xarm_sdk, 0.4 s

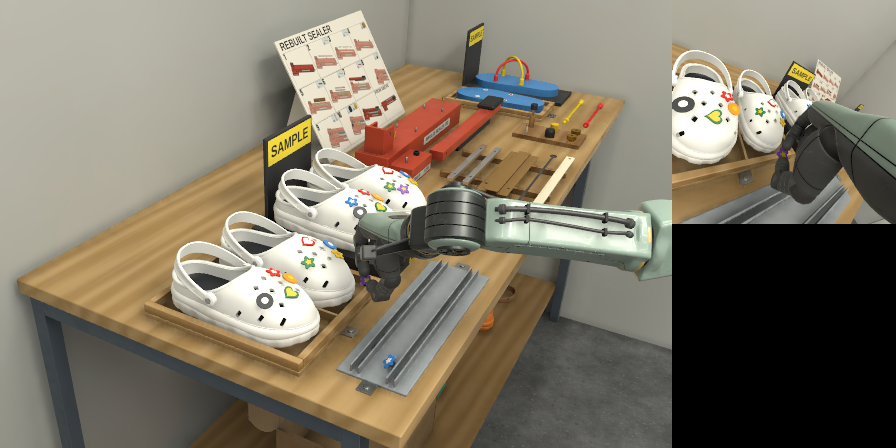R 582 188 51, 26 -6 -96, 78 -58 24, 6, tips 22 37 129, 24 70 131, 8 52 82, -14 49 73. Base. Camera 76 963 644, 52 -71 -47, -80 -60 2
arm.set_servo_cartesian([582.2, 188.1, 50.7, 165.8, -5.7, 55.0])
arm.set_gripper_position(42)
arm.move_thumb(22.4, 36.7, 128.8)
arm.move_index(24.4, 70.4, 130.9)
arm.move_middle(8.1, 52.4, 82.0)
arm.move_ring(-13.5, 49.5, 73.2)
base.move(0.0, 0.0, 0.0)

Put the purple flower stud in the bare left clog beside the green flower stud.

arm.set_servo_cartesian([615.2, 191.9, 64.7, 159.6, -11.2, 41.2])
arm.set_gripper_position(0)
arm.move_thumb(23.3, 39.7, 127.7)
arm.move_index(25.0, 67.6, 129.3)
arm.move_middle(8.1, 53.4, 80.5)
arm.move_ring(-13.5, 50.5, 71.2)
